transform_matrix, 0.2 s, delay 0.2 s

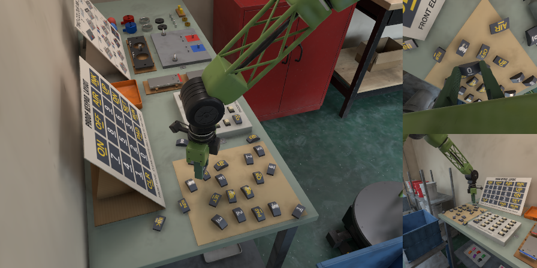R 990 123 920, 1 1 -100, -38 -93 -1, 40. Base. Camera 1039 675 1613, -6 -71 -70, -100 9 0
matrix: 0.927 -0.376 0.005 0.990 -0.376 -0.927 0.005 0.123 0.003 -0.007 -1.000 0.920; gripper: 0.040
base: 0.000 0.000 0.000

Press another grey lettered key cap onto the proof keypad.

matrix: 0.987 -0.162 0.002 0.935 -0.162 -0.987 0.002 0.013 0.002 -0.002 -1.000 0.921; gripper: 0.030
